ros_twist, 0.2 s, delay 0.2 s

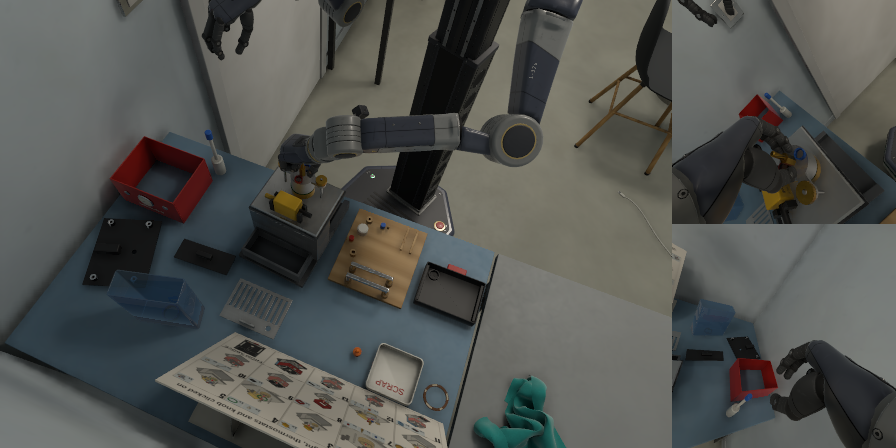R 457 -270 411, 25 -7 -97, 93 -25 26, 29, tips 15 24 124, 24 69 126, 7 69 125, -10 40 66, -21 39 60. L 483 -33 233, 0 0 -100, -11 99 0, 21, tips 15 -29 125, 24 -64 125, 6 -65 126, -10 -40 66, -21 -39 60. Base. Camera 898 404 1068, -38 -30 -88, -67 74 4

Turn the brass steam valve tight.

right_twist: {linear: {x: 0.001, y: -0.003, z: -0.001}, angular: {x: 0.00, y: 0.00, z: 0.00}}
right_gripper: {position: 0.029}
right_thumb: {thumb_x: 0.000, thumb_y: 0.000, thumb_z: 0.000}
right_index: {index_x: 0.000, index_y: 0.000, index_z: 0.000}
right_middle: {middle_x: 0.000, middle_y: 0.000, middle_z: 0.000}
right_ring: {ring_x: 0.000, ring_y: 0.000, ring_z: 0.000}
right_little: {little_x: 0.000, little_y: 0.000, little_z: 0.000}
left_twist: {linear: {x: 0.003, y: -0.008, z: 0.003}, angular: {x: 0.00, y: 0.01, z: 1.78}}
left_gripper: {position: 0.021}
left_thumb: {thumb_x: 0.000, thumb_y: 0.000, thumb_z: 0.000}
left_index: {index_x: 0.000, index_y: 0.000, index_z: 0.000}
left_middle: {middle_x: 0.000, middle_y: 0.000, middle_z: 0.000}
left_ring: {ring_x: 0.000, ring_y: 0.000, ring_z: 0.000}
left_little: {little_x: 0.000, little_y: 0.000, little_z: 0.000}
cmd_vel: {linear: {x: 0.000, y: 0.000}, angular: {z: 0.00}}
